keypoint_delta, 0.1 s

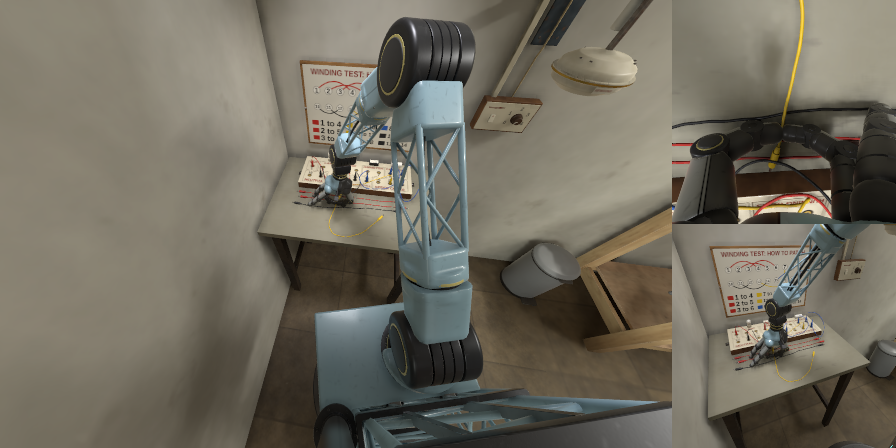R -1 785 684, -9 100 2, -98 -9 17, 0, tips 0 -13 155, 30 113 167, 0 6 156, -30 106 170. Base. Camera 787, 0 81 59, 100 0 0

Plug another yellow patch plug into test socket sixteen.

R499503500504500498504501498t500512494i500495504m500483490r500492505
